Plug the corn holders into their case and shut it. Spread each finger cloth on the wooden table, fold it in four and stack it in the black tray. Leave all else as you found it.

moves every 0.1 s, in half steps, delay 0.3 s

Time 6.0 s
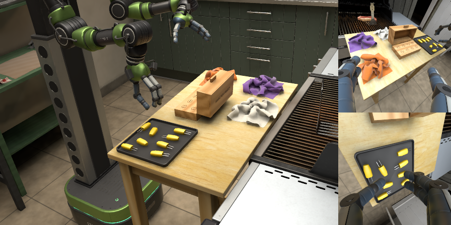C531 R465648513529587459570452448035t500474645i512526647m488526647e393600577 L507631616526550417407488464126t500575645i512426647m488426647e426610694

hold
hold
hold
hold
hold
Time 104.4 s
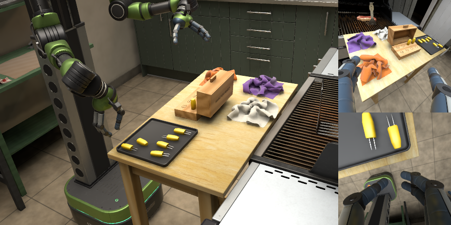C531 R430663504500600500431500428024t500479645i512520647m488520646e378601568 L506631615526550417407488464126t500575645i512426647m488426647e426610693

B519503500
B531505500
B540507500
R511504496 B543507500
B541507500
B533505500
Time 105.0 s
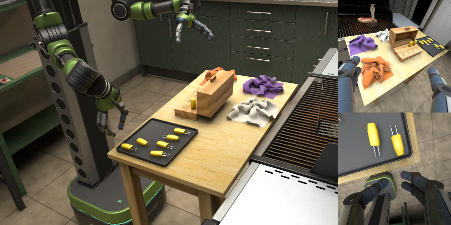C531 R435663502501600500431501428024t500479645i512520647m488520646e385601565 L511630612526550417407489464126t500575645i512426647m488426647e433610690

B521504500
hold
hold
hold
hold
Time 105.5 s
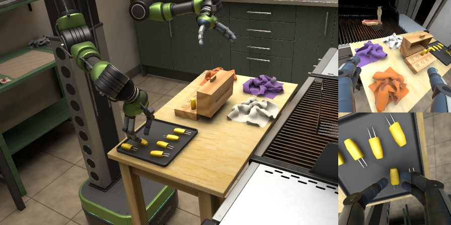C531 R457664493500600500431500428024t500479645i512520647m488520646e402601557 L533632603525551418407488464126t500575645i512426647m488426647e450610683

hold
hold
hold
hold
hold
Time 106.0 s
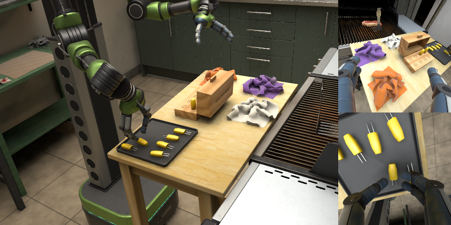C531 R454663494501600500431500428024t500479645i512520647m488520646e402601557 L530631605526550417407489464126t500575645i512426647m488426647e451610683

hold
hold
hold
hold
R503508501500502500500
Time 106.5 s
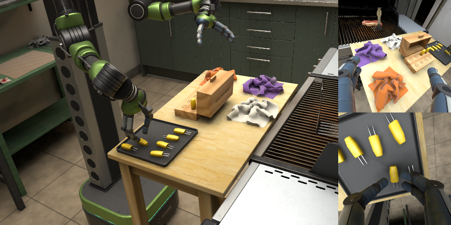C531 R455663493500600500431500428024t500479645i512520647m488520646e402601557 L531631604526550417407488464126t500575645i512426647m488426647e450610683

R501514502500504500500
R501522502
R501524502500504500500
R500524500
R500520500
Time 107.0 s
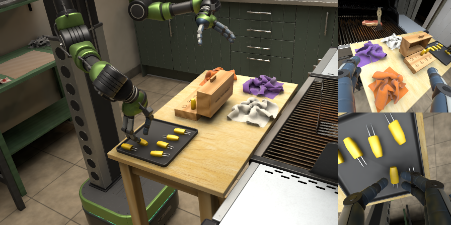C531 R455665493500600500430500429024t500479645i512520647m488520646e402601557 L531631604526550417407488464126t500575645i512426647m488426647e451610683

R501516502
R501510502
R499506503
R499504503
hold
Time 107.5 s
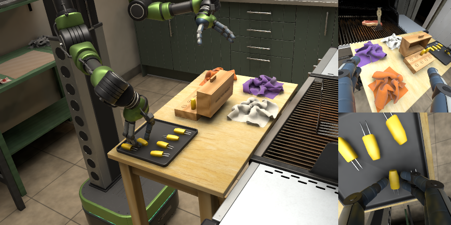C531 R456669493500600500429500430024t500479645i512520647m488520646e403601556 L531631604526550417407488464126t500575645i512426647m488426647e451610683

hold
hold
Rt500503500i500496500m500496500
Rt500504500i500495500
Rt500504500m500495500
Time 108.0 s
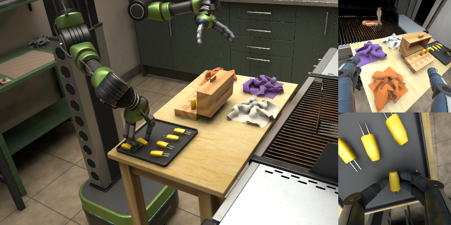C531 R456670493500600500429500430024t500479645i512520647m488520646e403601556 L531631604526550417407488464126t500575645i512426647m488426647e451610683

Rt500504500i500495500m500495500
Rt500499500i500495500m500501500
Rt500502499i500499499m500499499
Rt500506498i500497498m500496498
Rt500511496i500494497m500492497
Rt500511496i500492497
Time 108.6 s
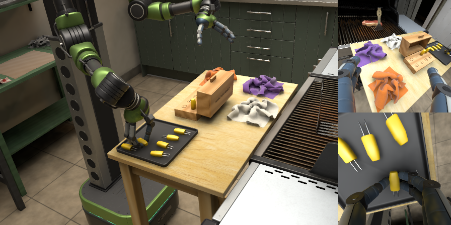C531 R456670493500600500429500430017t500482646i512515647m488516647e403601556 L531631604526550417407488464126t500575645i512426647m488426647e451610683

Rm500492498
Rt500509497
hold
hold
R499484503
R497470503
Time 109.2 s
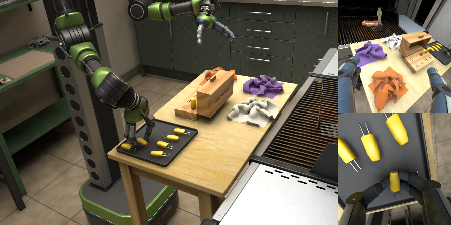C531 R456671493500600500429500430015t500484645i512515646m488516646e403601556 L531631604526550417407488464126t500575645i512426647m488426647e451610683

R497458503498496492500
R497458503495492485500
R498462507492486475500
R501466508491480467500
R502470514490478463500
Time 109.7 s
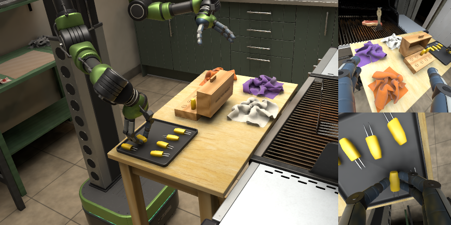C531 R455666493502600500429501429015t500484645i512515646m488516646e402601557 L531631604526550417407488464126t500575645i512426647m488426647e451610683

R508470516489478459500
R509472522489480459500
R513472527489482459500
R517474532487484460500
R520474536486484458500
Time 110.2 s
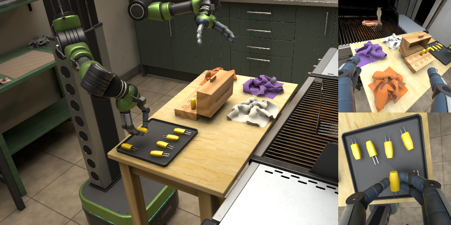C531 R457659495526596495442512420015t500484645i512515646m488516646e397604562 L531631604526550417407488464126t500575645i512426647m488426647e451610683

R524476541486486456500
R527478544486486456500
R531480551486488456500
R536480553486490456500
R540482558486494456500
